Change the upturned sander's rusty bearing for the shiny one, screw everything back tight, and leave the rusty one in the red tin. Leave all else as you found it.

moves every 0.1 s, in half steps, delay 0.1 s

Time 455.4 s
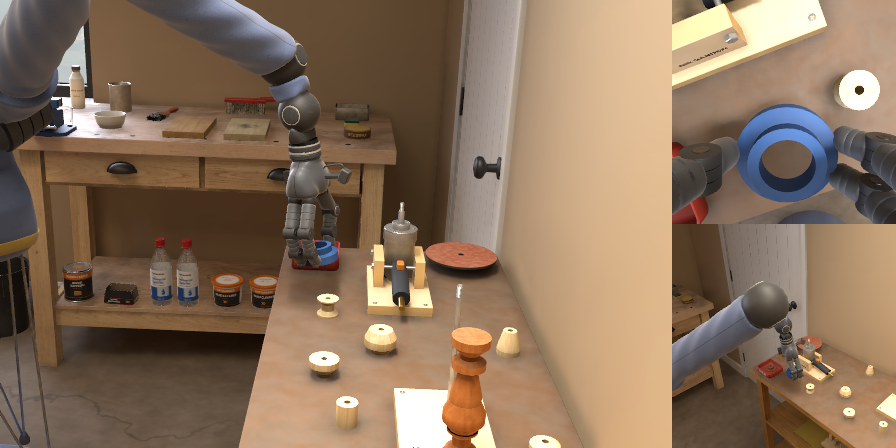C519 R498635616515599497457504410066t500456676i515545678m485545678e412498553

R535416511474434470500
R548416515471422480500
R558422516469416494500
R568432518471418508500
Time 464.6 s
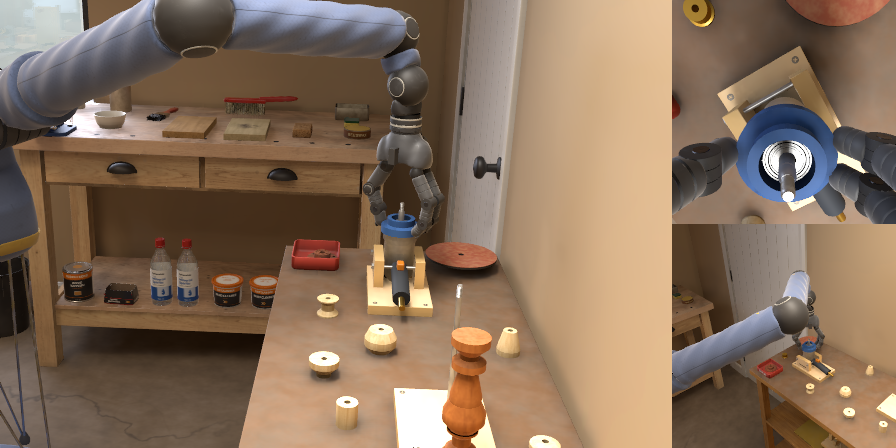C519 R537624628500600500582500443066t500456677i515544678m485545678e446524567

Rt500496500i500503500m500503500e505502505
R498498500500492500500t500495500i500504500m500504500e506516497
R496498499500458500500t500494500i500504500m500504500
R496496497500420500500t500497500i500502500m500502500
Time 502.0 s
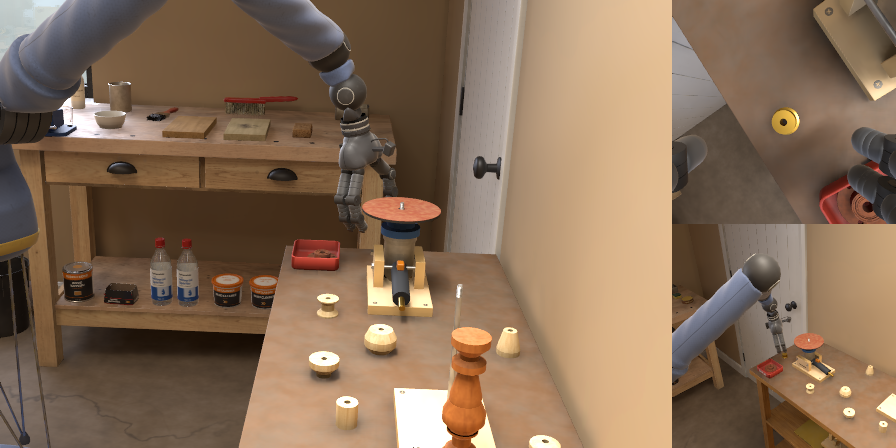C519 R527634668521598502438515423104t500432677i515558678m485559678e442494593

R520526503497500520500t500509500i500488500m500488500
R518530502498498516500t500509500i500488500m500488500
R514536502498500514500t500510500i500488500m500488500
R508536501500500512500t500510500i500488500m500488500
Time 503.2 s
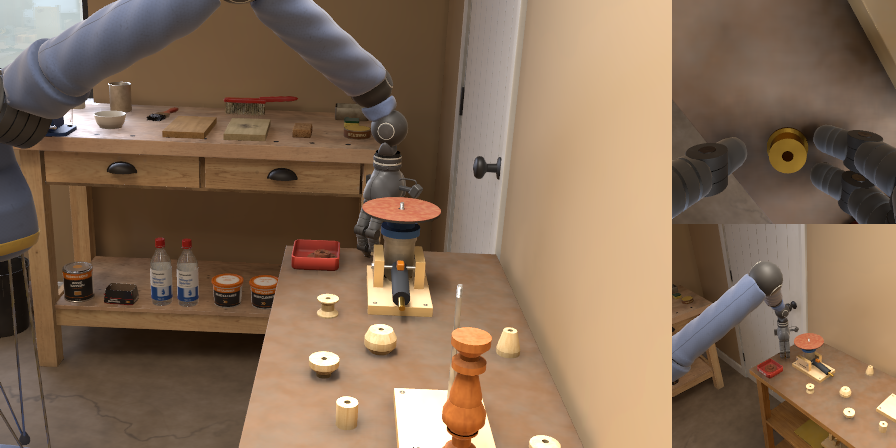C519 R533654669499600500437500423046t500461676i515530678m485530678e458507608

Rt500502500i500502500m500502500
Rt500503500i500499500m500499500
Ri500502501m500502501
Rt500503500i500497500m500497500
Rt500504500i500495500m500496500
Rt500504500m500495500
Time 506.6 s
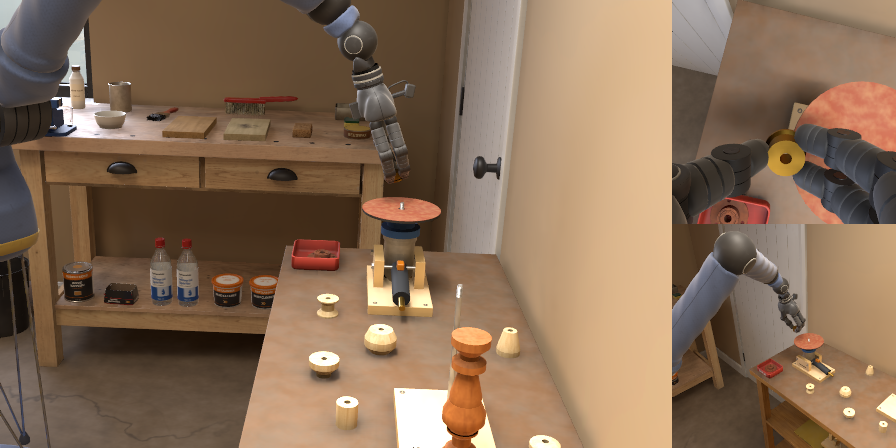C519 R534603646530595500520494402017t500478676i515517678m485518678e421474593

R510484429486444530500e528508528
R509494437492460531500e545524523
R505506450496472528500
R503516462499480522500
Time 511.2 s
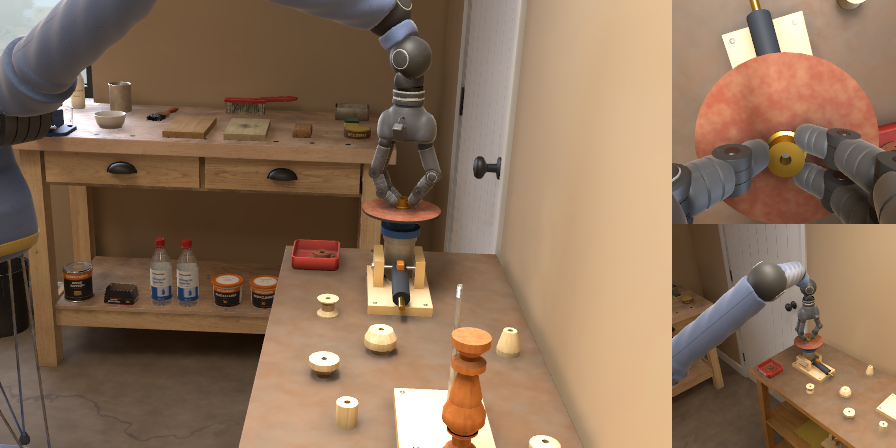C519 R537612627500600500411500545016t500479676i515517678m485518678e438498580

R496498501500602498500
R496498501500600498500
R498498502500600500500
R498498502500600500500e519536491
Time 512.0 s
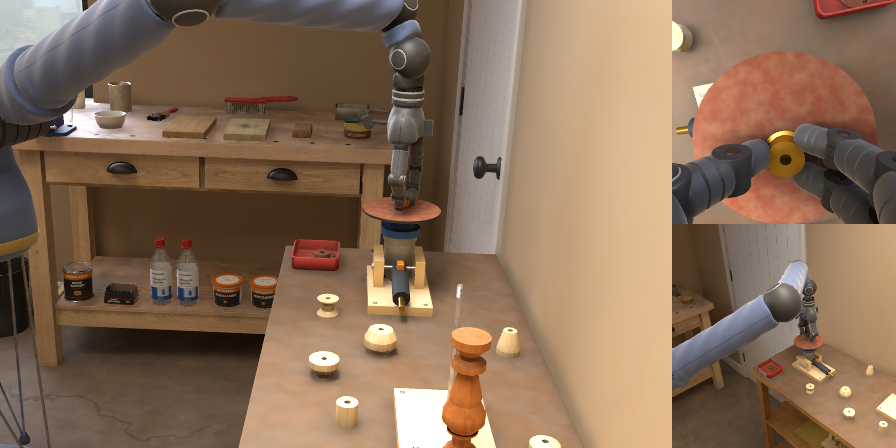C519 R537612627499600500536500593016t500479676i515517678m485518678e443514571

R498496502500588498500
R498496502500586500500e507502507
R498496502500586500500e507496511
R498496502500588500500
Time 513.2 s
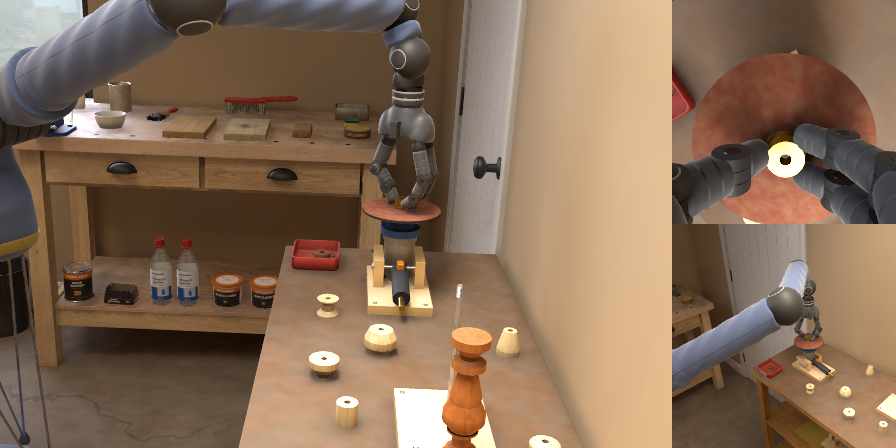C519 R537612628500600500581500442016t500479676i515516678m485518678e444516570

Rt500514494i500489495m500489496e501498506
R498496500502498500500t500505499i500496499m500496499e499488510
R498496500502496500500t500499500i500501500m500501500e496480514
Rt500498500i500502500m500502500e498484512
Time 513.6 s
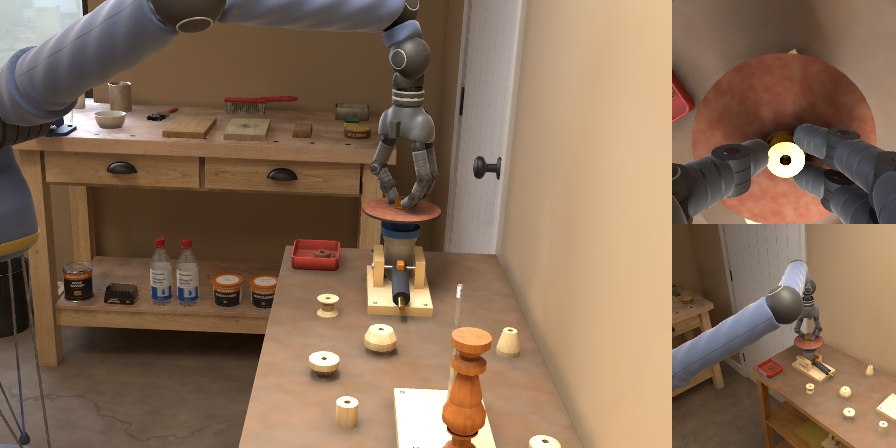C519 R537612628500600500581500442016t500479676i515517678m485518678e443514571

R496498499500498500500t500497500i500504500m500504500e505502505
R498498500500490500500t500496500i500504500m500504500e508516497
R496496499500456498500t500495500i500508500m500506500
R494496497500422500500t500498500i500506500m500504500
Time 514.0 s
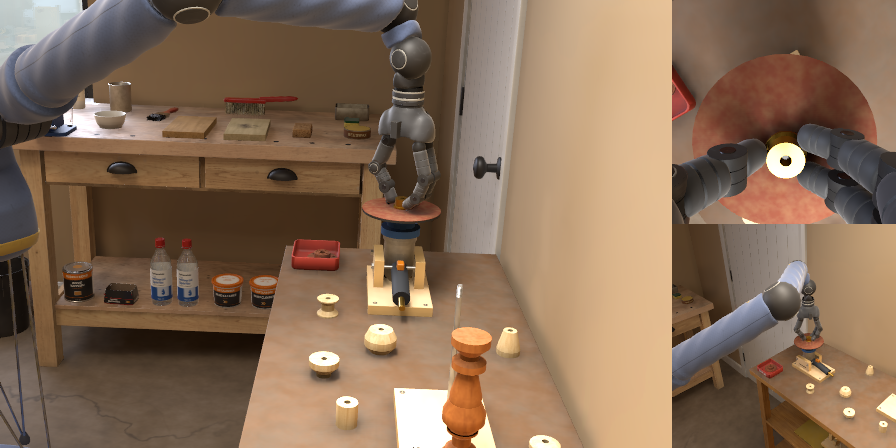C519 R537612628500600500584500445023t500475676i515520678m485522678e443513572

R492494497498406500500
R494494497498402500500
R496496499500400500500
R498496498500398500500e492468525
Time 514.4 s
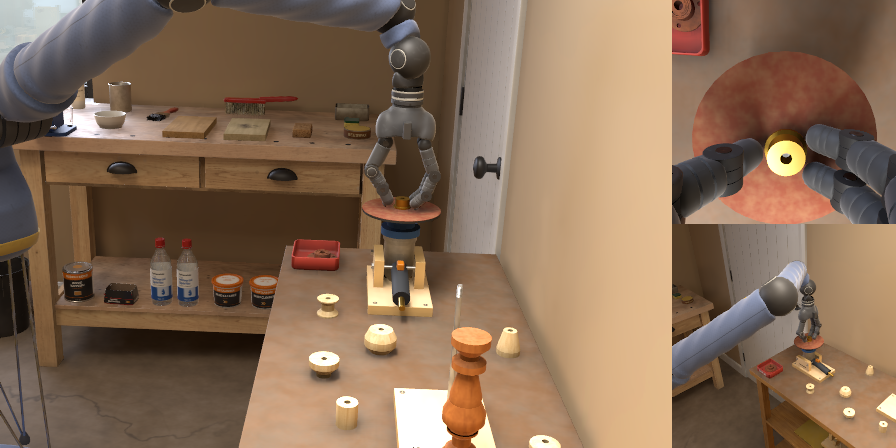C519 R537612627500600500600500506030t500473676i515526678m485526678e441507574

R497498495500396500500
R496496497500396498500
R498496498500396498500
R498494498500398500500e497466538
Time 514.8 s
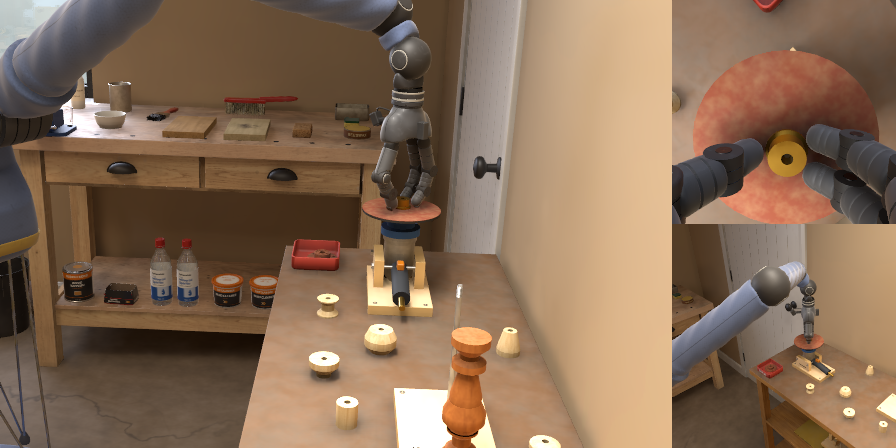C519 R537612627500600500567500574030t500473676i515526678m485526678e438499579

R498496500500396500500
R498496500500394500500
R498496498498392498500
R500494500500392498500e495466548
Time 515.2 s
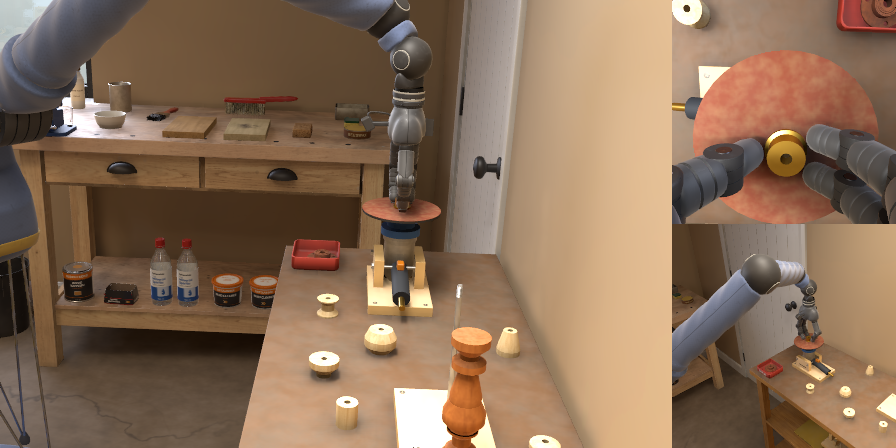C519 R537612627499600500496500600030t500473676i515526678m485526678e436491587

R498496500500392500500
R498494502500392500500
R497496504500392498500
R498496502500392498500
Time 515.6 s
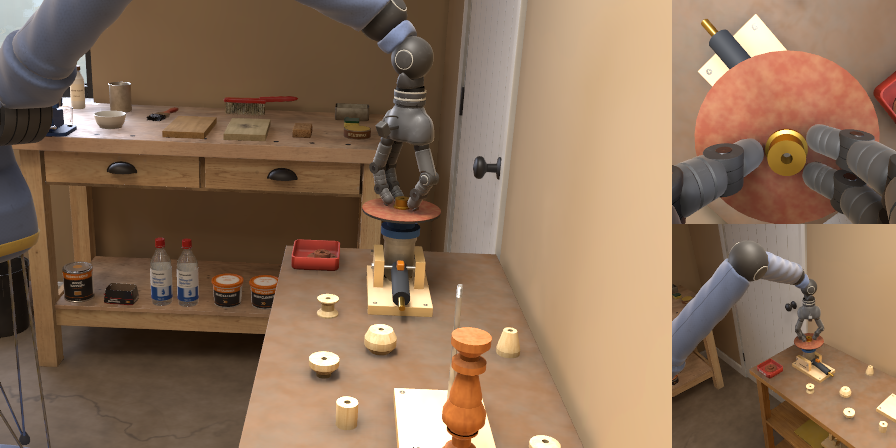C519 R538612627499600500425499566030t500473676i515526678m485526678e433482597

R496496501500392500500
R498494502500390500500e502476559
R496494501500390498500
R494496501500392498500
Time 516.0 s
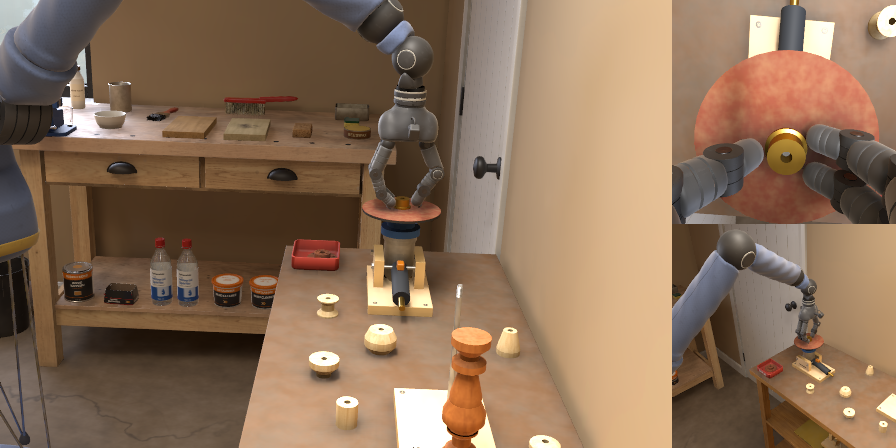C519 R538612628499600500400499491030t500473676i515526678m485526678e431475609

R494496501500392500500
R496496501500392500500
R496496501500394498500
R494496499502400498500e507502523
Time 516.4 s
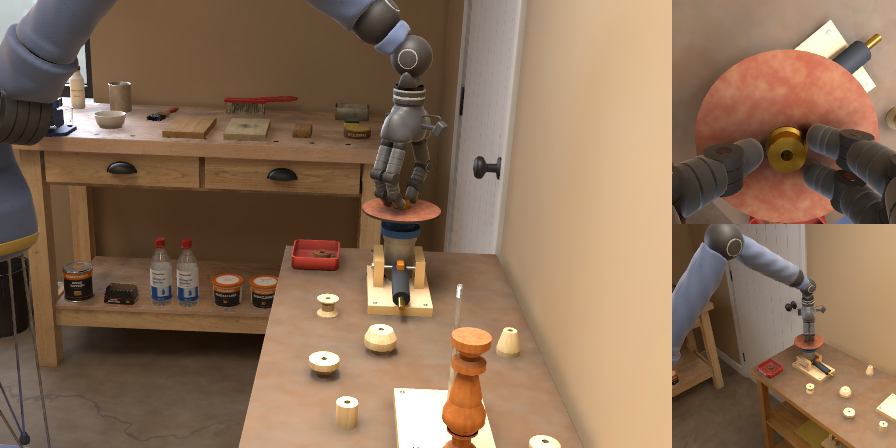C519 R538612628499600499438499421030t500473676i515526678m485526678e430470622

R494494499500404500500e508510499
R494496499500406500500e511512491
R496496499500406500500e511510495
R496496499500406500500e513508496
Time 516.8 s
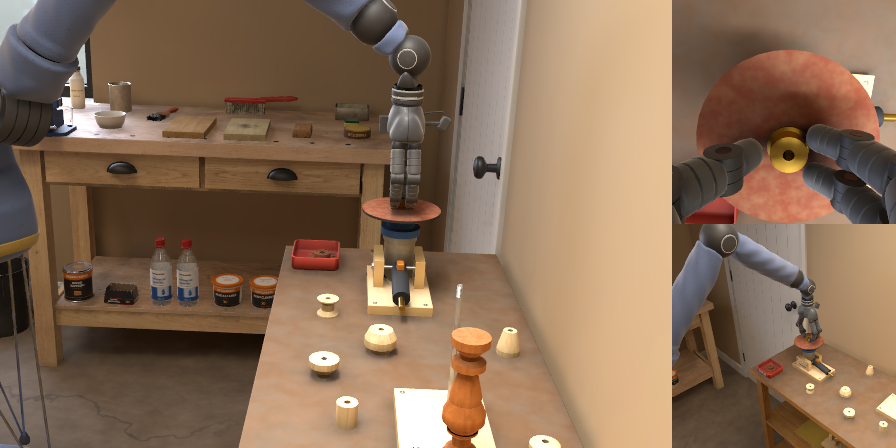C519 R537612628500600500507500400030t500473676i515526678m485526678e429469625

R496496501500406500500e513510496
R494496499500406500500e511510495
R494498497500406500500e510510497
R496496497500414500500e512510498
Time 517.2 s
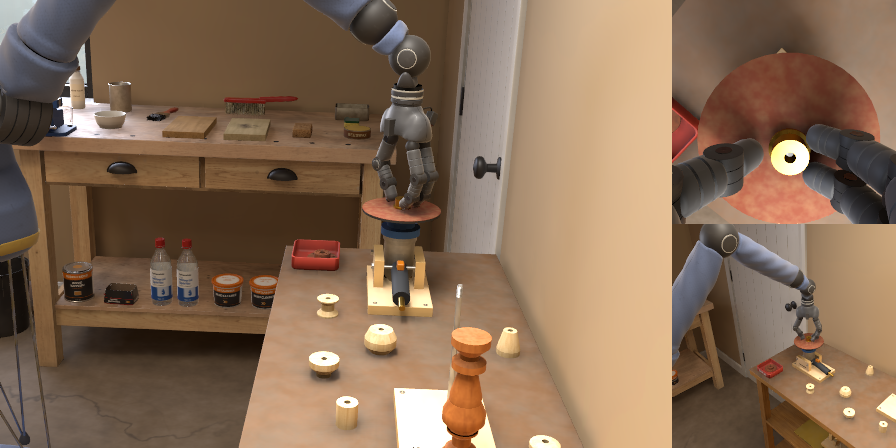C519 R537612628500600500570500428030t500473676i515526678m485526678e429469624

R496496499500448500500
hold
hold
Ri500499500m500499500
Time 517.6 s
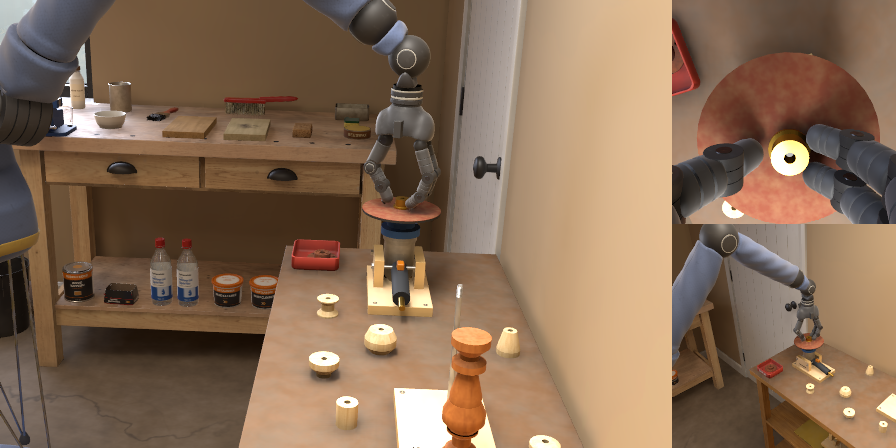C519 R537612628500600500592500462030t500473676i515526678m485526678e429469625

Rt500504500i500495500m500495500
R498496500500502498500
Rt500504500i500495500m500495500
R496496499500502500500t500504500i500495500m500495500
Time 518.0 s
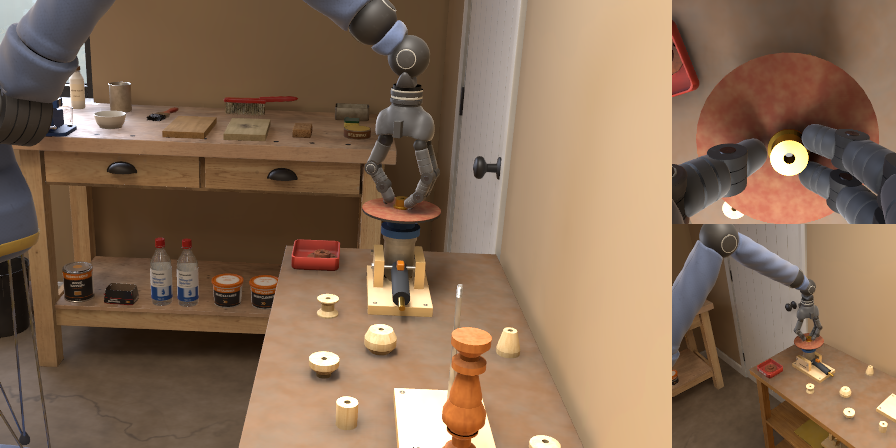C519 R537612628500600500592500461023t500476676i515522678m485522678e429469624

Rt500504500i500495500m500500499
R496498499500502500500t500504500i500499500m500501500
R496498499500504500500t500502499i500497499m500496499
R496496499500510500500t500509496i500491496m500490497
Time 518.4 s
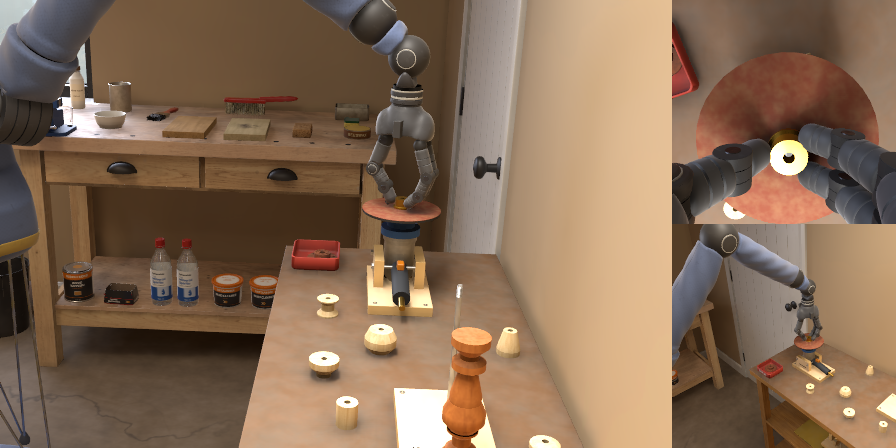C519 R537612628500600500591500460019t500479677i515520679m485522678e429469624

R498498502500546500500t500513494i500487495m500486495
R498498502500586500500t500514494i500487495
R498496502500606500500t500515494i500486495m500486495
R498496500502610500500t500517493i500485494m500485495e519536434
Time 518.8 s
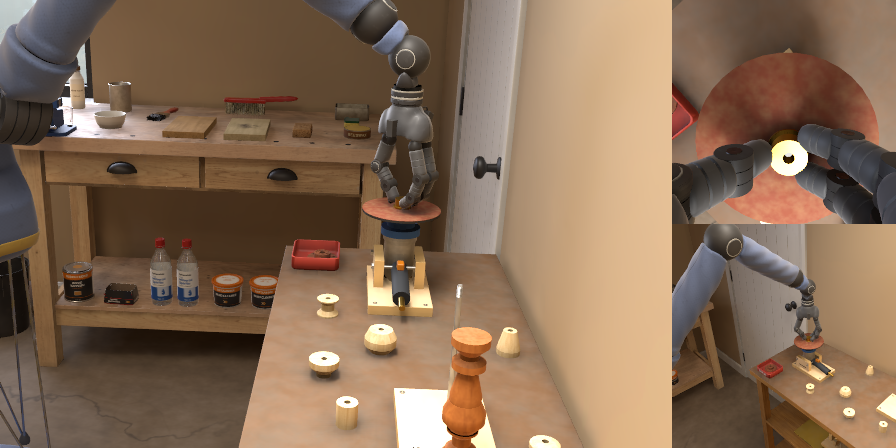C519 R537612628500600500566500425016t500481676i515519678m485520678e429471619

R498496500502610500500i500484494m500484494
R498496500500610500500
R498498500500610500500t500518492
R498498500502608500500
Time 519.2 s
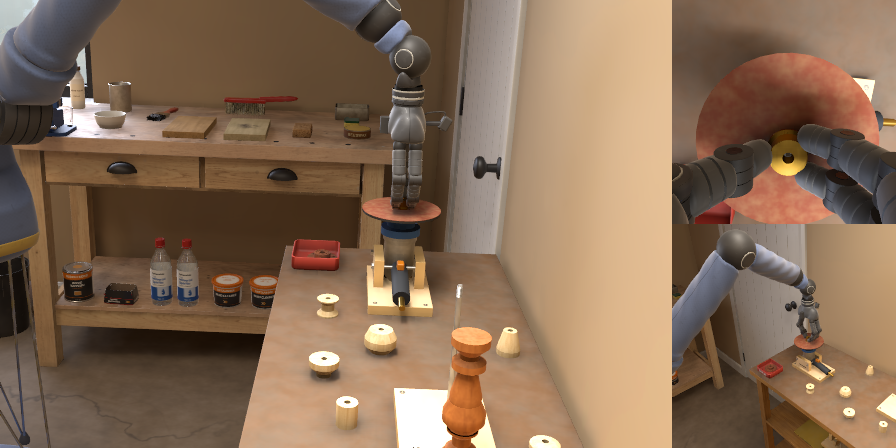C519 R538612628500600499491499400016t500481676i515519678m485519678e431476607

R498498500502608500500
R498498498502610500500
R496498497502610500500
R496498497502610500500
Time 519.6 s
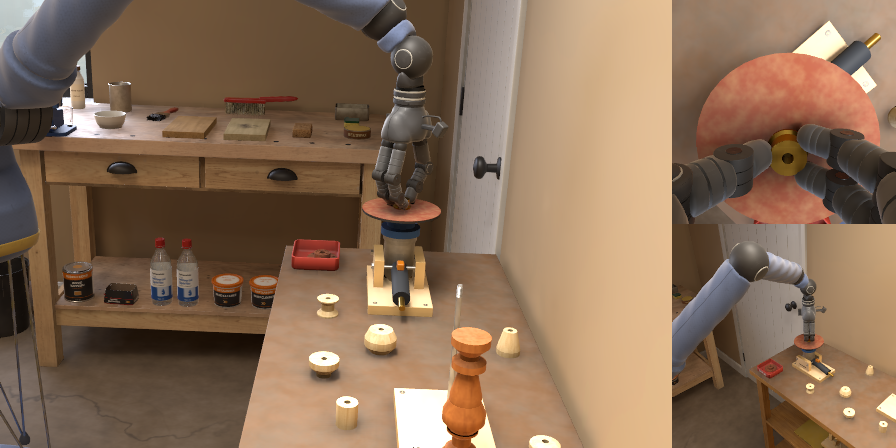C519 R538612628500600500422500438016t500480676i515519678m485519678e433483596

R496498497502610500500
R496498499500608500500
R496498499500606498500
R496498499500606498500
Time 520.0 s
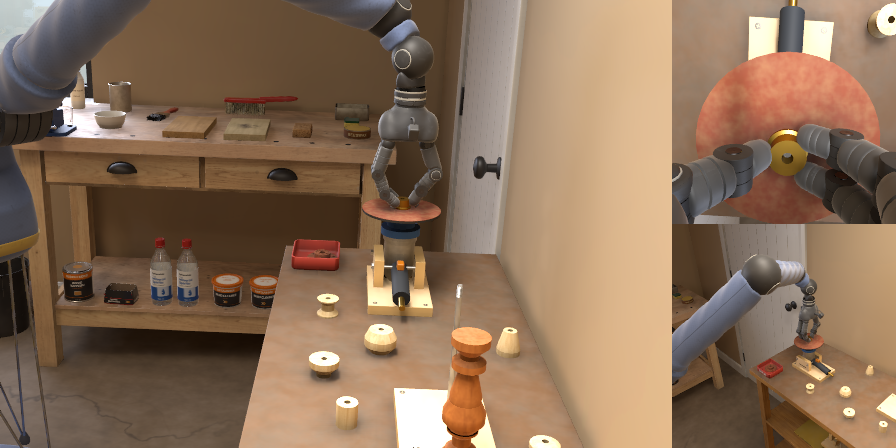C519 R538612627499600500401499513016t500480676i515519678m485519678e436492586

R496498499502604498500
R496498499502604500500
R496498499500604500500
R496498499500604500500
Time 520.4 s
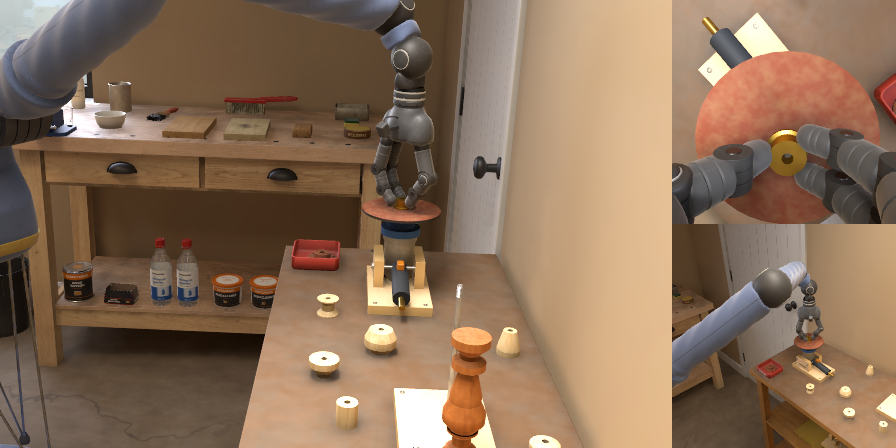C519 R538612627499600500438499579016t500480676i515519678m485519678e439502578

R496498501500604498500
R496498501500602498500e516538484
R498498502500600500500
R498498502500598500500
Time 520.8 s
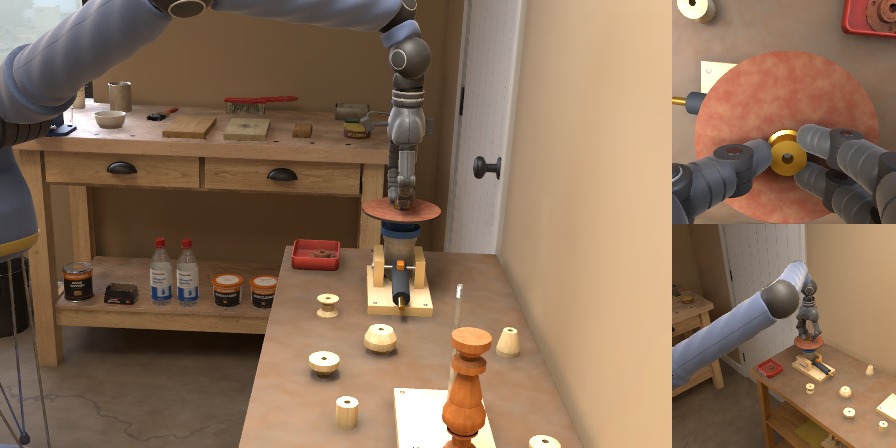C519 R537612627500600500510500600016t500480676i515519678m485519678e441510572

R498496502500596500500e510520497
R498496502500592500500e505498507
R498496502500590500500
R498496502500588500500e507504505
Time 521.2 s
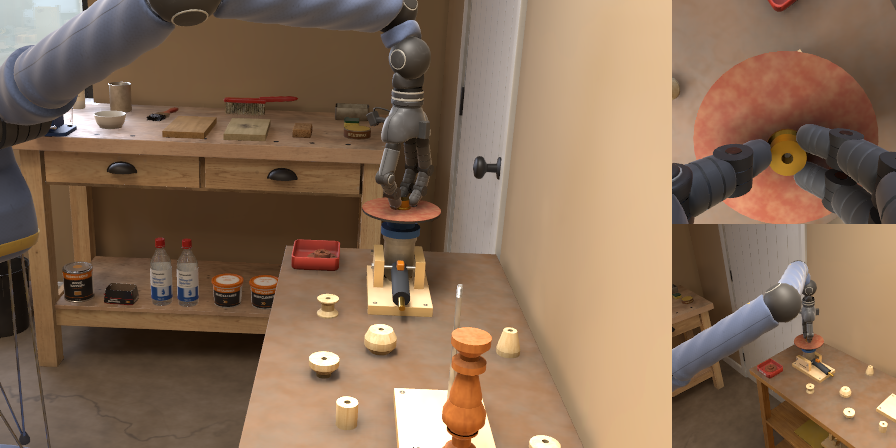C519 R537612627500600500571500570016t500480676i515519678m485519678e442513571

R498496502500586500500e503494510
R498496502500586500500
R498496502500588500500e510516501
R498496502500588500500e503496508
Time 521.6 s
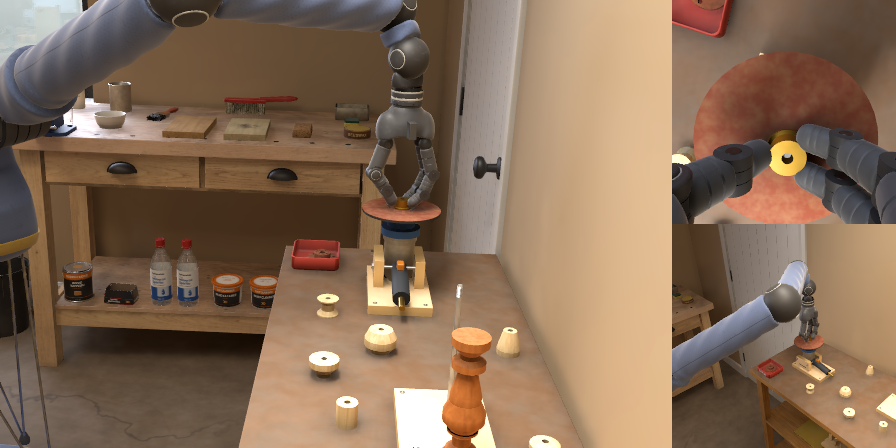C519 R536612627500600500599500513016t500480676i515518678m485519678e442513571

R500496502500590500500
R500496502500594500500e514522500
R500496500502572500500
R498496500500534500500
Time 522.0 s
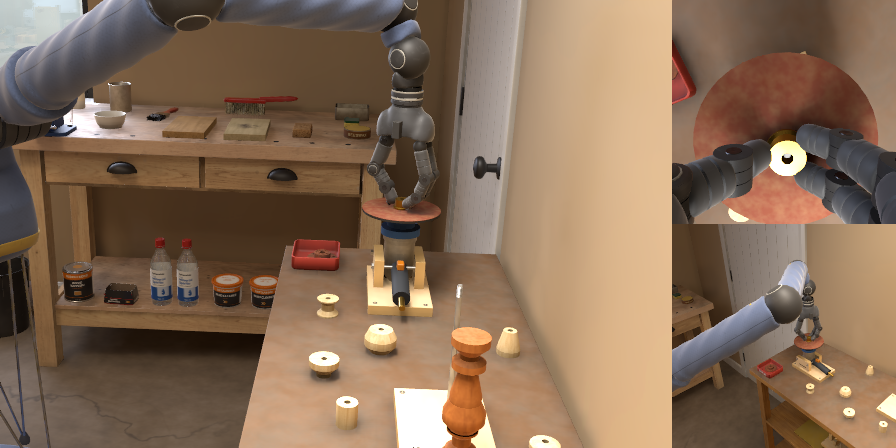C519 R537612628500600500586500449016t500480676i515518678m485519678e443515571

hold
R498496500500500500500
Rt500518493i500486495m500486496
Rt500509497i500493498m500493498e503500505
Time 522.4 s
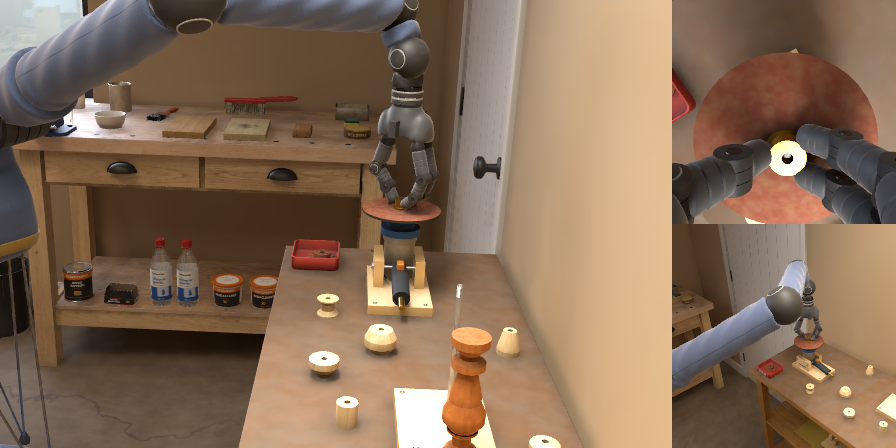C519 R537612628500600499581500442016t500480676i515518678m485519678e444516570

Rt500499500i500501500m500501500e501488510
R498496500500498500500t500498500i500502500m500502500e498484512
Rt500497500i500503500m500503500e498484514
R496498499500496500500t500497500i500504500m500504500
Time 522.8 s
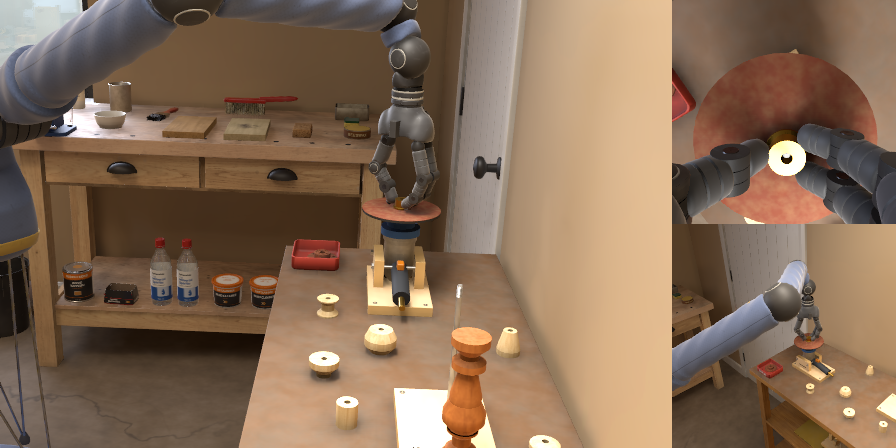C519 R537612628500600500582500442020t500478676i515519678m485520678e443513572

Ri500504500e506512499
R496496499500472498500i500504500m500503500
R496496497500434500500t500498500i500503500m500502500
R494494497500410500500
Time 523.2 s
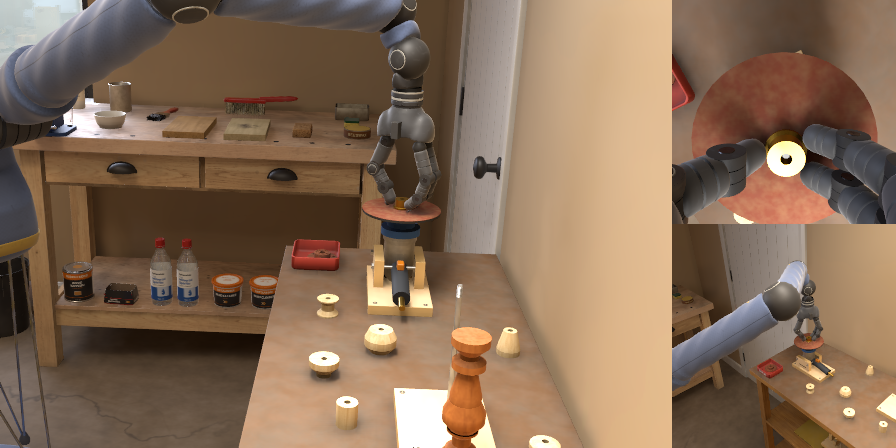C519 R537612628500600500586500450026t500475676i515523678m485524678e442512572

R496496499500402500500m500501500
R496496499500400500500
R499496496500400500500e496468526
R499496496500398500500t500499500
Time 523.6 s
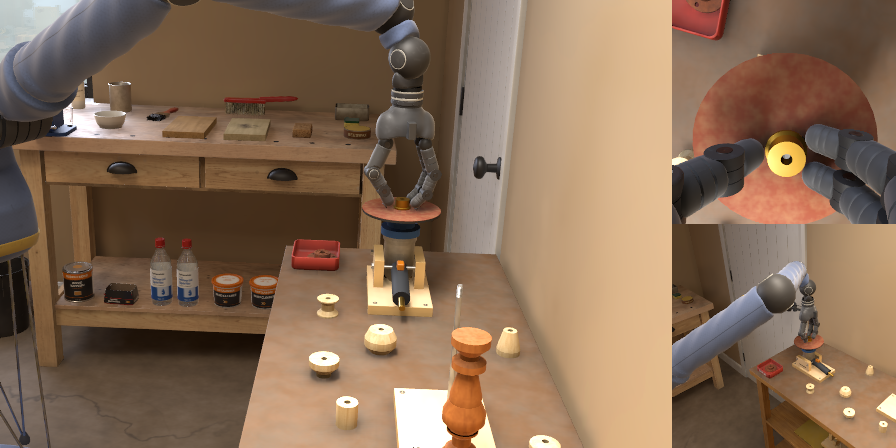C519 R537612627500600500596500527029t500474676i515525678m485525678e440506575

R496496497498396498500
R496496499500396498500
R498496498500396500500e495466536
R498496498500396500500
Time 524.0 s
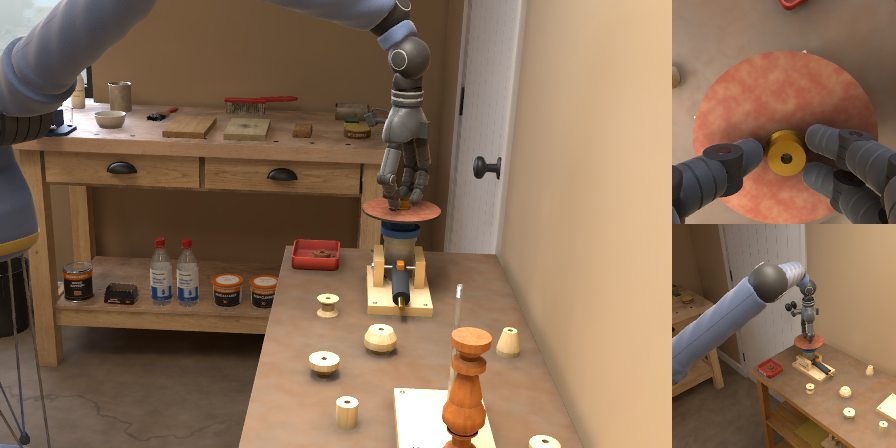C519 R537612627500600500550500586030t500473676i515525678m485525678e437498580

R498496500498396500500
R500496500500394500500
R500496500500392500500e496468546
R498496498500392498500
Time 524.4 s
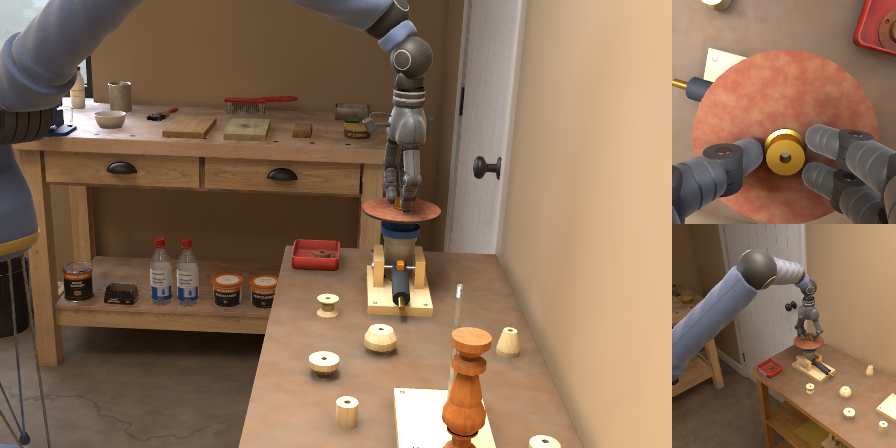C519 R537612627499600500484500599030t500473676i515525678m485525678e435489589

R498494502500392498500
R498494502500390500500
R498496502500390500500e500474557
R496496501500392498500
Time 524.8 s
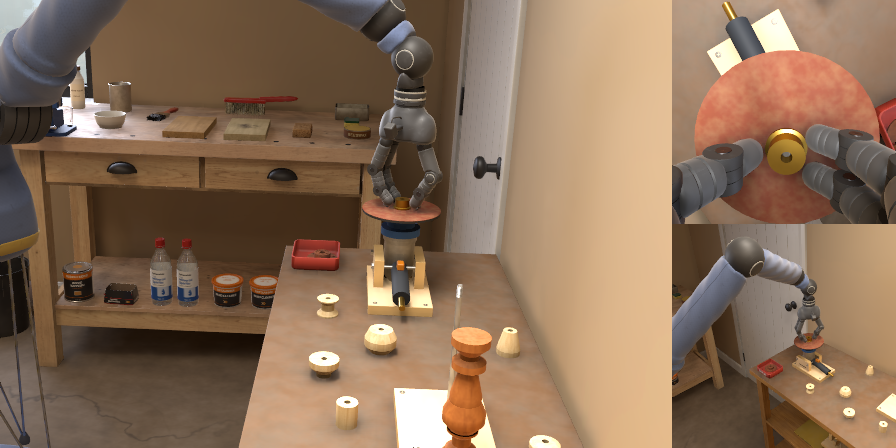C519 R538612627499600500417500556030t500473676i515525678m485525678e433481600

R496496501500392498500
R496494501500392498500
R496496501500392500500
R496496501500392500500e506486561
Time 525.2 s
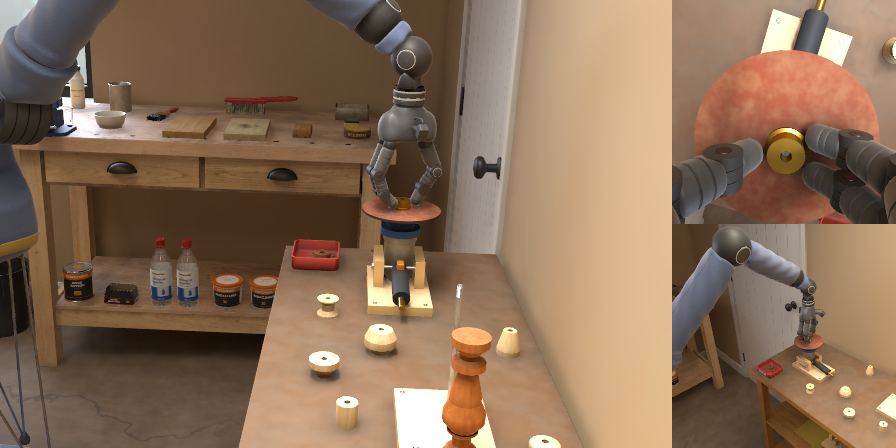C519 R538612628500600500405500469030t500473676i515525678m485525678e431474611

R495496503500398500500
R494496501500404498500
R494496499502406498500e509502523
R494496499500406500500e510508503
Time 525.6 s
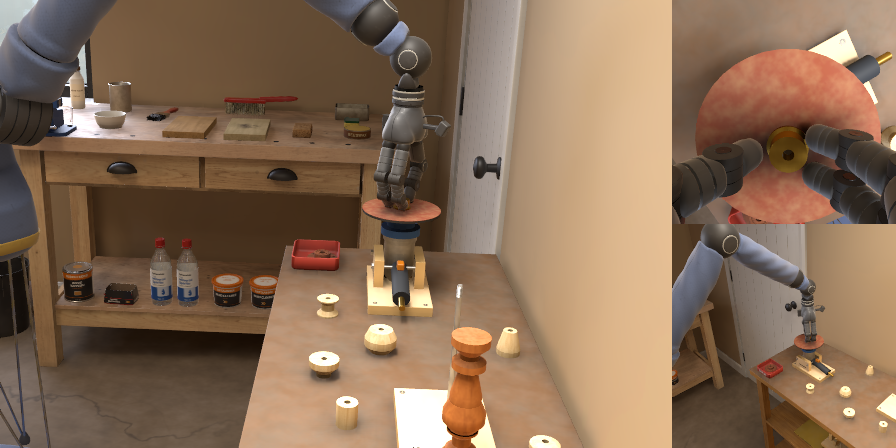C519 R537612628500600499452499412030t500473676i515525678m485525678e430470624

R496496499500406500500e511510495
R496496499500406500500e511510495
R496496499500406500500e511510495
R494498501500406500500e511510495
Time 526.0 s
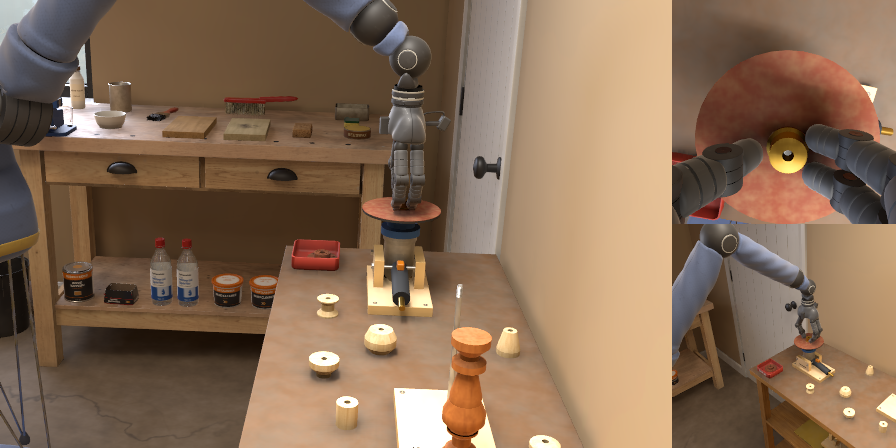C519 R537612628500600500520500402030t500473676i515525678m485525678e429469625

R494496499500406500500e510508497
R496496497500404500500e510508497
R496496497500404500500e512510498
R496498499500424500500e510510497
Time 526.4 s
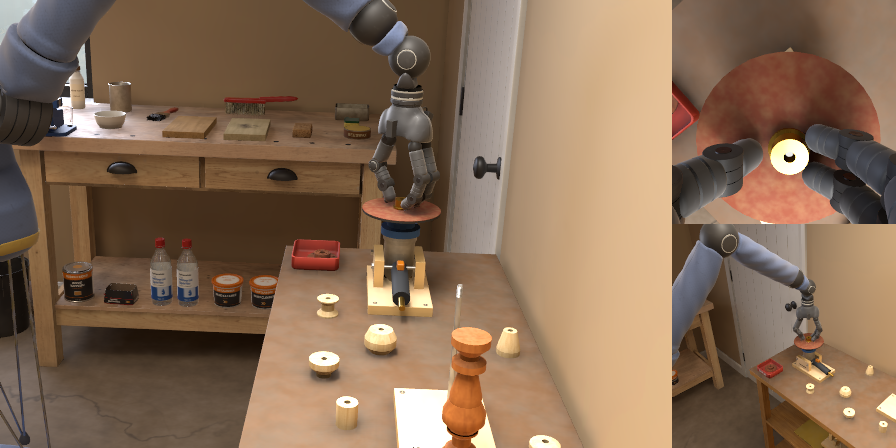C519 R537612628500600500579500439030t500473676i515525678m485525678e429469625

R496498499500462500500
R496496499
hold
R496496499500500498500
